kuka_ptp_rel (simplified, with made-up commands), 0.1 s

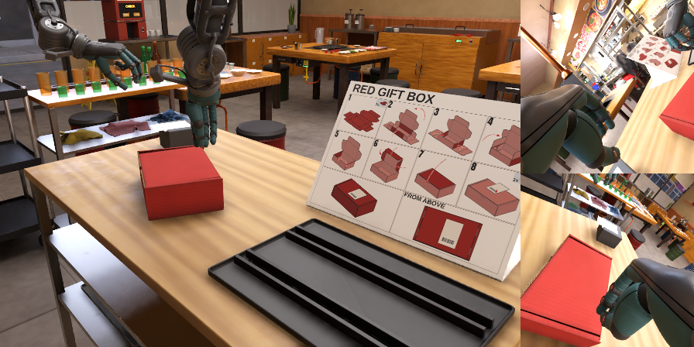R joints -29 68 -58 106 92 13 -73, 72 -277 981, 0 -1 -100, 57 82 0, 0, tips 13 39 120, 22 47 125, 4 48 125, -12 51 121. L joints -3 54 -97 108 -94 -54 107, 113 109 1054, 45 -22 -87, -60 65 -47, 27, tips 15 -26 124, 24 -68 125, 6 -67 126, -10 -40 66. Torso joints 745. Base. Camera -430 -1030 1262, 62 69 -37, 74 -67 -1

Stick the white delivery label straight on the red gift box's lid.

R: GRIP(1.0)
L: PTP_REL {A1 -0.97, A2 0.25, A3 0.14, A4 -0.92, A5 -1.97, A6 -4.09, A7 3.55}
